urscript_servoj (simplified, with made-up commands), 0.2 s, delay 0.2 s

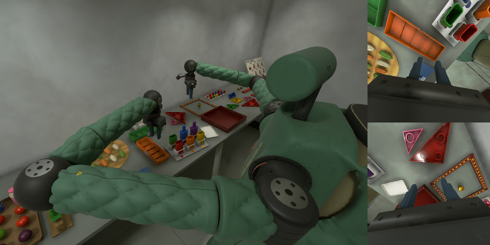R joints 73 77 -61 110 91 -103 -11, 662 -539 1001, 0 0 -100, 68 -73 0, 60. L joints 96 27 -90 115 -85 89 -4, 630 -45 965, 0 0 -100, -100 3 0, 32. Torso joints 576. Base. Camera 180 552 1515, 37 -76 -54, -90 -44 2
right: servoj([1.2776, 1.3457, -1.0562, 1.9239, 1.5828, -1.7978, -0.1883])
right: rq_move(117)
left: servoj([1.6734, 0.4777, -1.5786, 2.0124, -1.4791, 1.5588, -0.0669])
left: rq_move(180)
set_torso([0.576])
set_base([0.000, 0.000, 0.0000])

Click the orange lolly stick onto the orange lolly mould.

right: servoj([1.2776, 1.3460, -1.0561, 1.9223, 1.5831, -1.7979, -0.1900])
left: servoj([1.6683, 0.6576, -1.5941, 2.0051, -1.4868, 1.5647, 0.0564])
set_base([0.000, 0.000, 0.0004])
